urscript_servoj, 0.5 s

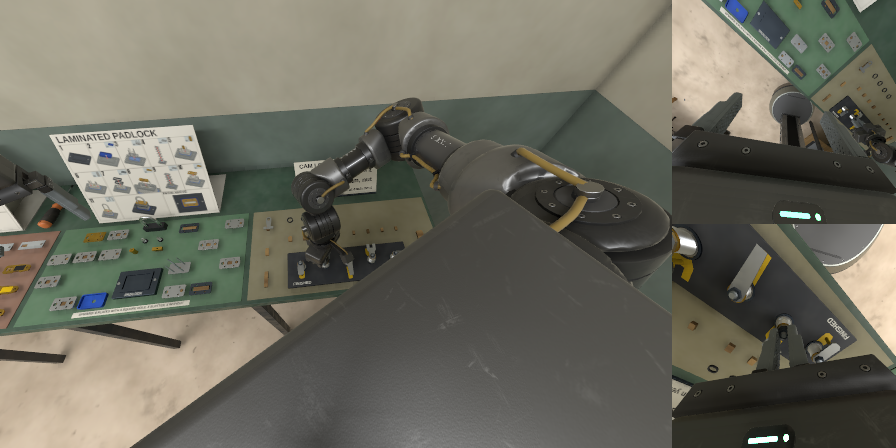R joints 68 29 -106 112 -72 -28 145, 378 -194 55, 0 0 -100, -44 90 0, 12. L joints 124 25 -121 96 -72 29 158, 549 228 406, 0 0 -100, 0 -100 0, 110. Torso joints 916. Head -36 58. Camera 106 -40 745, 43 -31 -85, -58 -81 0
servoj([1.1814, 0.5071, -1.8431, 1.9551, -1.2616, -0.4864, 2.5382]) # right
rq_move(226) # right
servoj([2.1608, 0.4313, -2.1084, 1.6768, -1.2491, 0.4999, 2.7521]) # left
rq_move(0) # left
set_torso([0.916])
set_head([-0.6237, 1.0070])

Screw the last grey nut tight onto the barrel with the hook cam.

servoj([1.2003, 0.5010, -1.8769, 1.9534, -1.2334, -0.4798, 2.3750]) # right
rq_move(192) # right
servoj([2.1593, 0.4315, -2.1087, 1.6771, -1.2481, 0.4985, 2.7524]) # left
set_head([-0.6222, 1.0068])
